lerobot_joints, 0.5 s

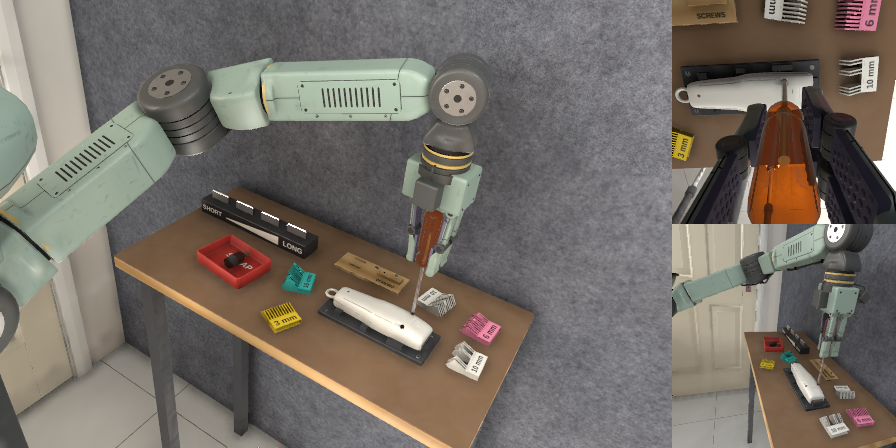R joints 23 115 86 70 70 101 -71, 515 -511 957, 3 -1 -100, -41 -91 0, 25. Torso joints 543. Camera -137 -468 1406, 83 12 -55, 20 -98 9
{"j1.pos": 22.7, "j2.pos": 114.8, "j3.pos": 85.7, "j4.pos": 70.2, "j5.pos": 69.5, "j6.pos": 101.5, "j7.pos": -71.5, "grip.pos": 21, "t1.pos": 543.1}

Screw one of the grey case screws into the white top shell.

{"j1.pos": 22.1, "j2.pos": 109.8, "j3.pos": 79.8, "j4.pos": 70.9, "j5.pos": 74.1, "j6.pos": 103.7, "j7.pos": -1.8, "grip.pos": 13, "t1.pos": 542.6}
